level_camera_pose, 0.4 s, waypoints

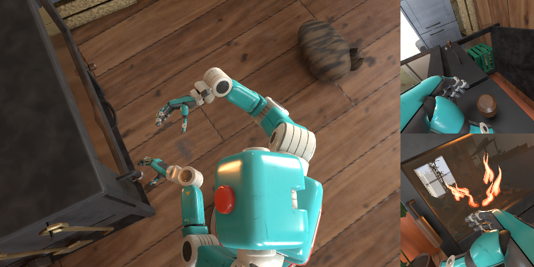R -75 805 245, -29 17 -94, -95 3 30, 56, tips 10 -2 82, 14 64 83, 2 64 83, -8 64 80, -18 64 70. L -167 1051 167, -77 55 -33, 43 6 -90, 57, tips 10 2 82, 14 -64 83, 2 -64 83, -8 -64 80, -18 -63 71. Camera 1515, 0 96 27, 100 0 0
R481701311471517406405503530056t500500500i500500500m500500500r500500500l500500500 L458763292423555467543506410057t500500500i500500500m500500500r500500500l500500500

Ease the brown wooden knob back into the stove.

Rl500501500 L472753298423555466543505410057t500500499l499499500
